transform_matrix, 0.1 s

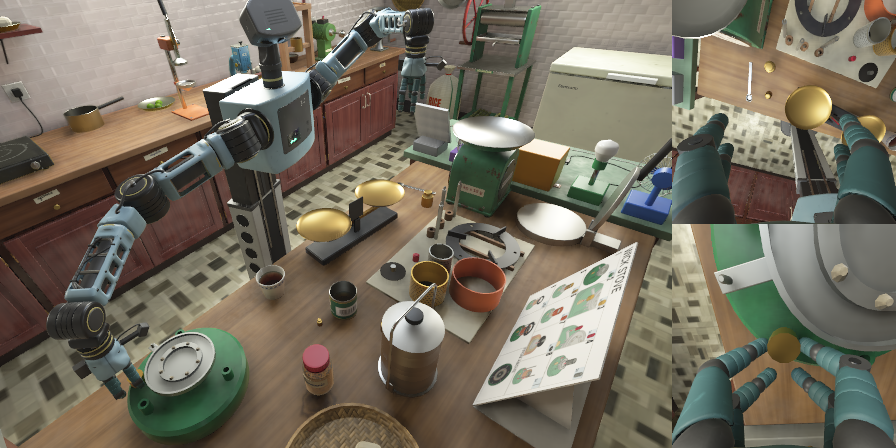R 55 -762 80, 0 1 -100, 93 -36 0, 28, tips 19 -22 130, 19 22 131, -19 16 130, -19 -16 130. L 435 183 418, 0 0 -100, 0 -100 0, 112, tips 19 66 131, 19 -66 131, -19 -66 131, -19 66 131. Base. Camera 676 -944 815, -34 72 -61, 92 39 -5
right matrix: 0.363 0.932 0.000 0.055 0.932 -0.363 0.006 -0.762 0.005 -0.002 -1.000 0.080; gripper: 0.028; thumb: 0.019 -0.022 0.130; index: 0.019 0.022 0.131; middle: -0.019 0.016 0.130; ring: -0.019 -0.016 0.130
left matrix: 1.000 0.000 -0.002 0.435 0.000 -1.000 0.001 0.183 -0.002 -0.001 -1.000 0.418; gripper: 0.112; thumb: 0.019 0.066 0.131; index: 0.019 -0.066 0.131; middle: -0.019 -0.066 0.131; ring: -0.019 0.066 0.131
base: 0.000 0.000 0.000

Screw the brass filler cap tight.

right matrix: 0.704 0.710 0.001 0.049 0.710 -0.704 0.006 -0.758 0.005 -0.004 -1.000 0.080; gripper: 0.010; thumb: 0.019 0.007 0.115; index: 0.019 -0.022 0.103; middle: -0.019 -0.023 0.103; ring: -0.019 0.023 0.103
left matrix: 1.000 0.000 -0.002 0.435 0.000 -1.000 0.000 0.183 -0.002 0.000 -1.000 0.419
